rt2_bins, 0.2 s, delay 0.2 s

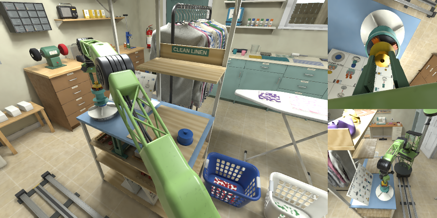R 1055 325 258, 0 0 -100, 24 97 0, 29. Base. Head -17 33. Camera 25 169 667, 80 -25 -55, -29 -96 0

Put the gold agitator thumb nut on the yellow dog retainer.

0 128 128 128 128 128 128 254 128 128 128 128 128
